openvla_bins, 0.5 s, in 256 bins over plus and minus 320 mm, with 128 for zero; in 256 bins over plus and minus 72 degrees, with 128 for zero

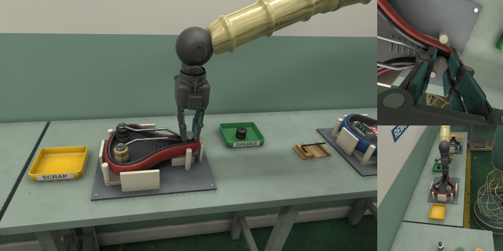R 2 15 704, -5 83 55, 99 -5 16, 22. Camera 511, 5 -83 -56

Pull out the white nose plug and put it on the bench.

128 129 128 128 128 128 74
